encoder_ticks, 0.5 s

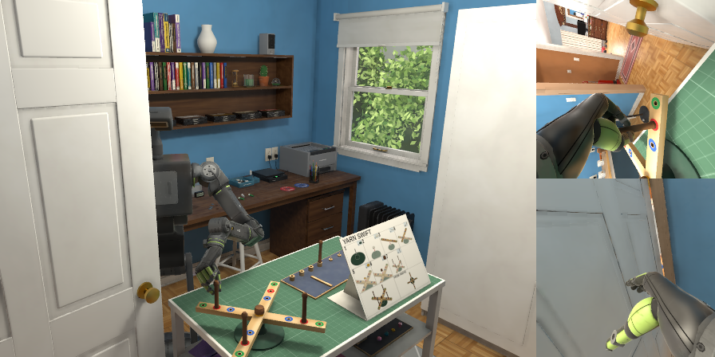R joints 67 78 -9 139 -111 87 -74, 392 -283 535, 70 51 -50, 69 -66 29, 96, tips 15 -12 123, 21 106 124, 4 106 125, -13 107 122, -28 104 102. L joints 33 31 -30 109 32 -71 -37, 560 174 145, 54 31 -78, -46 89 4, 2, tips 15 -34 125, 16 -58 126, 6 -45 63, -10 -43 56, -22 -42 51. Torso joints 461. Base. Camera 1803 33 886, -93 24 -27, 25 97 1
2815,2934,1950,3627,780,3036,1206,96,15,-12,123,21,106,124,4,106,125,-13,107,122,-28,104,102,2429,2398,1706,3287,2416,1238,1626,2,15,-34,125,16,-58,126,6,-45,63,-10,-43,56,-22,-42,51,461,0,0,2048

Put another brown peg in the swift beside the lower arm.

2814,2935,1950,3627,781,3036,1206,96,15,-12,123,21,106,124,4,106,125,-13,107,122,-28,104,102,2441,2400,1708,3349,2415,1177,1661,25,15,-15,124,15,-78,125,6,-42,67,-10,-41,62,-21,-40,56,461,0,0,2048
